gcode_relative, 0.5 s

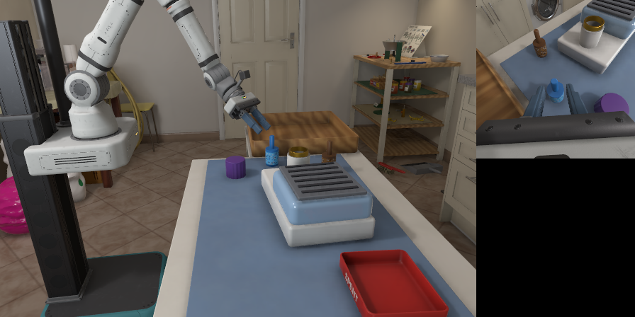R 601 -177 126, 55 -54 -64, -70 -71 1, 36. Base. Camera 417 -1227 444, 9 93 -37, 99 -12 -4

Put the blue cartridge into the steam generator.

G91 G1 X23.5 Y-20.4 Z-27.2
